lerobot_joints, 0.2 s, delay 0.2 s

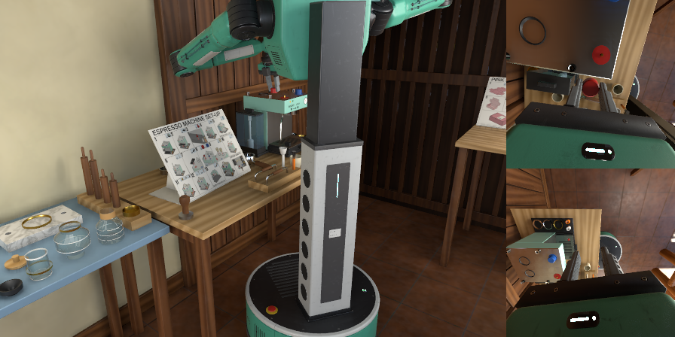R joints 127 71 -118 123 -77 90 -87, 455 -359 507, 0 0 -100, -70 -71 0, 40. L joints 62 30 -79 126 59 -89 36, 430 23 332, 15 -21 -97, -82 -57 0, 31. Torso joints 815. Base. Camera -1309 604 628, 90 -25 -35, -27 -96 -2
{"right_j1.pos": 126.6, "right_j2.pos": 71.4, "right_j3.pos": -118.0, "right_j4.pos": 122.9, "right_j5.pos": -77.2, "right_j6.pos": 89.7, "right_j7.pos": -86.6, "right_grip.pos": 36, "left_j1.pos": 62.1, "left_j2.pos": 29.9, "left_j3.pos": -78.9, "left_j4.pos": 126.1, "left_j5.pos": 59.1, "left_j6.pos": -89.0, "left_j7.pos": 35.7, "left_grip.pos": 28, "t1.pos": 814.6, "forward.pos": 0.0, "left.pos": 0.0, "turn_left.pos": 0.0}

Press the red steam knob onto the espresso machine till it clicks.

{"right_j1.pos": 126.7, "right_j2.pos": 71.3, "right_j3.pos": -118.0, "right_j4.pos": 123.1, "right_j5.pos": -77.1, "right_j6.pos": 89.7, "right_j7.pos": -86.4, "right_grip.pos": 36, "left_j1.pos": 63.4, "left_j2.pos": 21.0, "left_j3.pos": -80.5, "left_j4.pos": 117.7, "left_j5.pos": 57.9, "left_j6.pos": -88.5, "left_j7.pos": 36.5, "left_grip.pos": 0, "t1.pos": 814.3, "forward.pos": 0.0, "left.pos": 0.1, "turn_left.pos": 0.0}
